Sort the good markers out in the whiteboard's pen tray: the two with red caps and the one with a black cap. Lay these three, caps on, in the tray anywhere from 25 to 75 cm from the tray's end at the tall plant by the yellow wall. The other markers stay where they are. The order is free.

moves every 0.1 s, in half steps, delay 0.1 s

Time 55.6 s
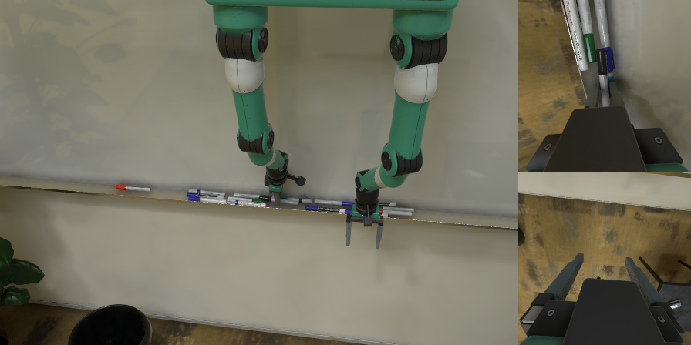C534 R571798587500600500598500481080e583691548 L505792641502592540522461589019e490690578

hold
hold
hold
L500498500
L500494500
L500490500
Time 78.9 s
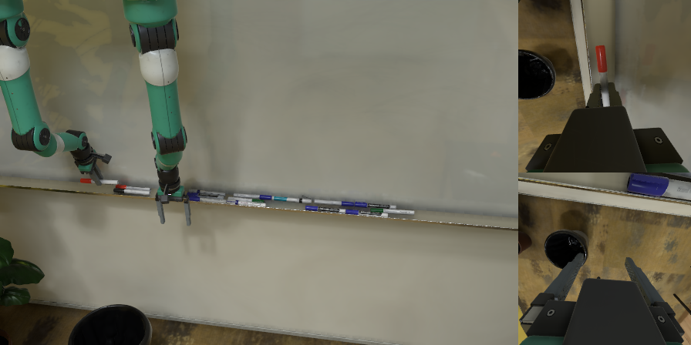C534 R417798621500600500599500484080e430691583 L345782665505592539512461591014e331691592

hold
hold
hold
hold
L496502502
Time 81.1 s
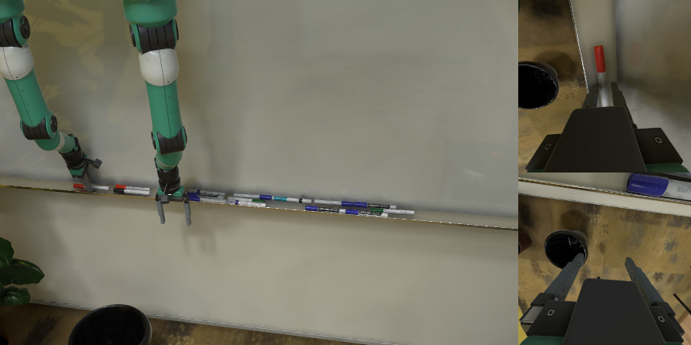C534 R417798621500600500599500484080e430691583 L335792671506594535517465592019e332690607

L500484494
L499474492
L497466490502500500513
L497462482
L494466468500500500540
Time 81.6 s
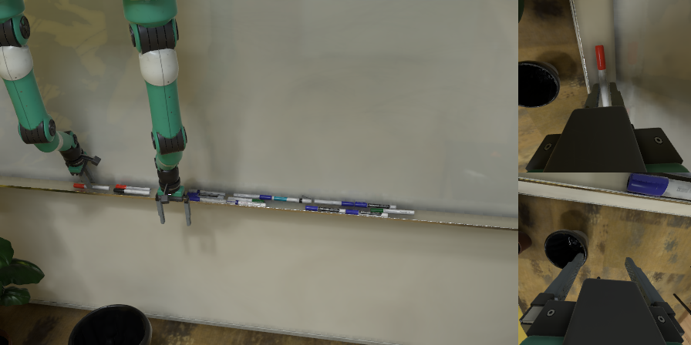C534 R417798621500600500599500484080e430691583 L335787670506593535517464592019e332691601

L488474443500500500540
L485484419502500500540
L484494403502500500529
L484498407502500500500
L487500429502500500500
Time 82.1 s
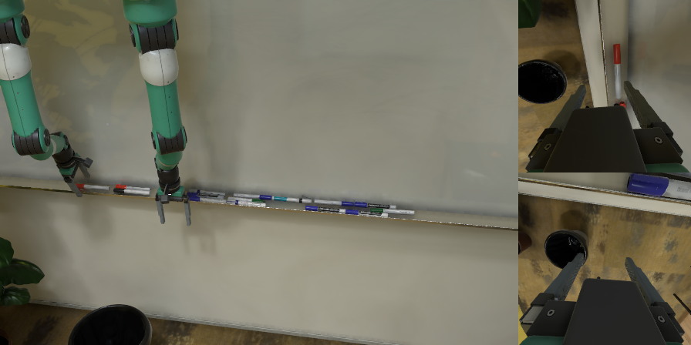C534 R417798621500600500599500484080e430691583 L332782656507593536517463592080e334690584

L491500451
L494500474
hold
hold
hold
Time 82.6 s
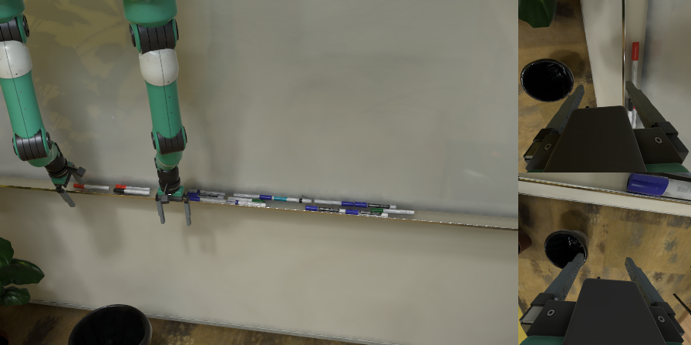C534 R417798621500600500599500484080e430691583 L330782645507593537517463591080e339687575

hold
hold
hold
hold
hold
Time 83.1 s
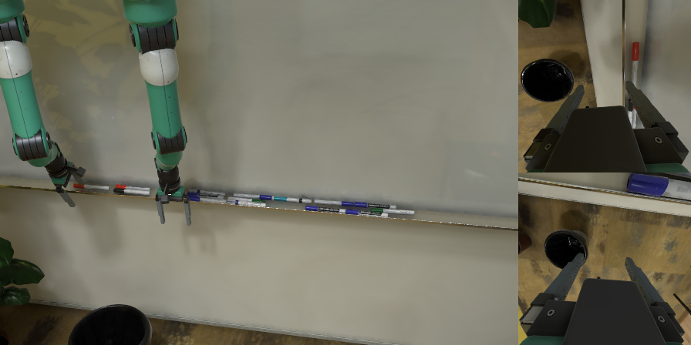C534 R417798621500600500599500484080e430691583 L330782645507593537517463591080e339688575

hold
hold
hold
hold
hold
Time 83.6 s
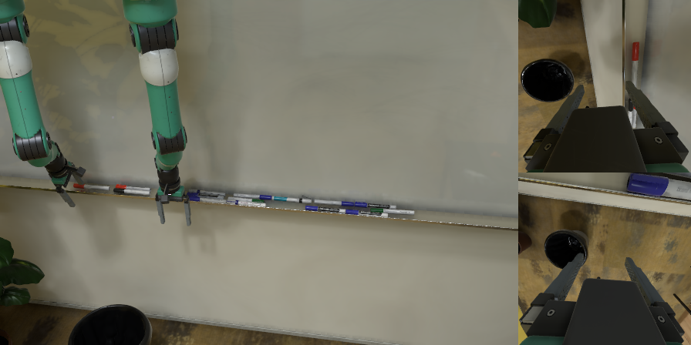C534 R417798621500600500599500484080e430691583 L330782645507593537517463591080e339688575

done
